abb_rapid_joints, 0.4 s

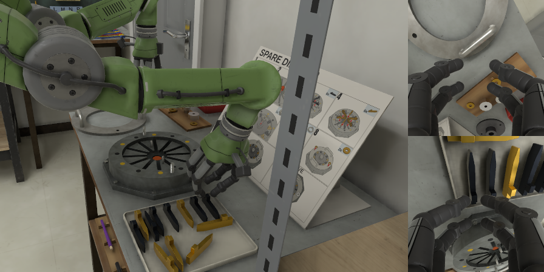R joints -5 -1 52 36 153 123 -42, 478 -98 45, -22 25 -94, -97 -11 20, 13, tips 18 -14 146, 18 14 147, -18 14 147, -18 -14 147. L joints 26 -14 54 67 129 136 -18, 437 371 109, 0 0 -100, 52 85 0, 34, tips 18 25 147, 18 -25 147, -18 -25 147, -18 25 147. Torso joints 812. Base. Camera 257 -685 472, 30 84 -44, 95 -31 6
T_ROB_R: MoveAbsJ [-4.6,-1.2,52.3,36.5,153.2,122.9,-41.9], vmax, fine, tool0;
T_ROB_R: g_MoveTo 12.6;
T_ROB_R: Set_thumb [18.4,-14.5,146.5];
T_ROB_R: Set_index [18.4,14.1,146.7];
T_ROB_R: Set_middle [-18.4,14.1,146.7];
T_ROB_R: Set_ring [-18.4,-14.2,146.7];
T_ROB_L: MoveAbsJ [25.9,-14.3,53.7,67.5,128.8,136.1,-18.3], vmax, fine, tool0;
T_ROB_L: g_MoveTo 33.9;
T_ROB_L: Set_thumb [18.1,25.1,146.8];
T_ROB_L: Set_index [18.4,-24.8,146.7];
T_ROB_L: Set_middle [-18.4,-25.0,146.7];
T_ROB_L: Set_ring [-18.4,24.7,146.7];
Set_torso [811.7];
Set_base [0.0,0.0,0.0];

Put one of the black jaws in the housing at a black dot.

T_ROB_R: MoveAbsJ [-4.6,0.6,50.1,35.8,154.3,121.1,-41.1], vmax, fine, tool0;
T_ROB_R: g_MoveTo 13.0;
T_ROB_R: Set_thumb [18.4,-13.8,146.5];
T_ROB_R: Set_index [18.4,14.5,146.8];
T_ROB_R: Set_middle [-18.4,14.5,146.8];
T_ROB_R: Set_ring [-18.4,-14.5,146.8];
T_ROB_L: g_MoveTo 33.7;
T_ROB_L: Set_thumb [18.1,25.2,146.8];
T_ROB_L: Set_index [18.4,-24.9,147.0];
T_ROB_L: Set_middle [-18.4,-25.7,146.4];
T_ROB_L: Set_ring [-18.4,24.6,146.4];
Set_base [0.2,0.1,0.0];
